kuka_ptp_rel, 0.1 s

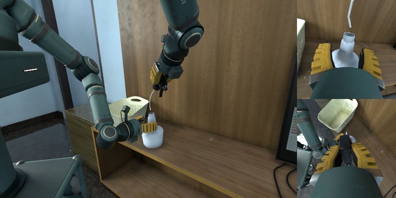R joints 5 81 36 76 -18 39 -85, 553 177 321, -22 68 -70, 95 31 0, 18. L joints 59 111 28 88 -36 -101 -51, 505 267 115, 81 58 -5, 58 -81 0, 63. Torso joints 32. Camera 462 -367 411, 8 96 -28, 99 -10 -6

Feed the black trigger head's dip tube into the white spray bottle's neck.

R: PTP_REL {A1 -0.01, A2 0.31, A3 -0.07, A4 -0.19, A5 -0.06, A6 -0.09, A7 -0.12}
R: GRIP(6.6)
L: PTP_REL {A1 -0.23, A2 -0.08, A3 0.27, A4 -0.93, A5 0.25, A6 0.76, A7 0.37}
L: GRIP(61.8)
